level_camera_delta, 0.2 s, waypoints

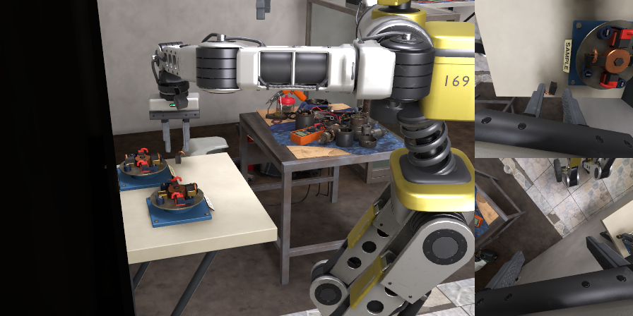R 66 204 1441, 0 100 0, -17 0 -99, 110. L -146 466 1158, 0 100 0, -100 0 -6, 31. Base. Camera 511, -1 40 92, 100 1 0

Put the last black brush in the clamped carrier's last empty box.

L501508500500501500493 B500500500
